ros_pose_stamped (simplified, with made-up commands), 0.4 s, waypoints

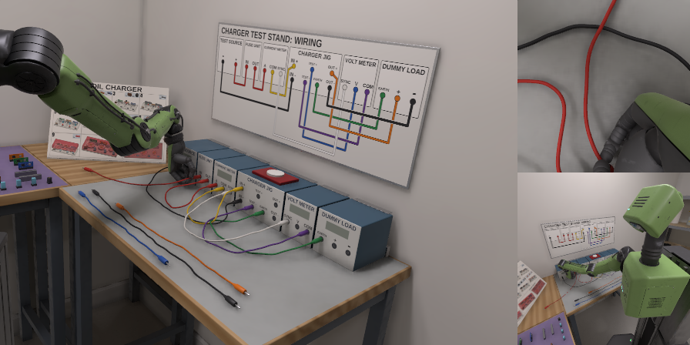R 473 -543 36, -50 -71 -50, 38 34 -86, 0, tips 21 37 106, 19 52 109, 7 45 64, -10 43 56. Base. Camera -924 -373 536, 92 -25 -31, -23 -97 11
pose: {position: {x: 0.4727, y: -0.5433, z: 0.0358}, orientation: {x: -0.309, y: -0.808, z: 0.485, w: 0.126}}
gripper: {position: 0.0000}
thumb: {thumb_x: 0.0208, thumb_y: 0.0373, thumb_z: 0.1057}
index: {index_x: 0.0189, index_y: 0.0525, index_z: 0.1085}
middle: {middle_x: 0.0067, middle_y: 0.0447, middle_z: 0.0636}
ring: {ring_x: -0.0100, ring_y: 0.0426, ring_z: 0.0565}
base: {forward: 0.0000, left: 0.0000, turn_left: 0.000}

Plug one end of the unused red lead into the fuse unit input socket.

pose: {position: {x: 0.4745, y: -0.5468, z: 0.0368}, orientation: {x: -0.311, y: -0.807, z: 0.487, w: 0.122}}
thumb: {thumb_x: 0.0186, thumb_y: 0.0452, thumb_z: 0.1023}
index: {index_x: 0.0212, index_y: 0.0429, index_z: 0.1029}
middle: {middle_x: 0.0060, middle_y: 0.0454, middle_z: 0.0628}
ring: {ring_x: -0.0108, ring_y: 0.0434, ring_z: 0.0557}
base: {forward: 0.0002, left: 0.0000, turn_left: 0.000}
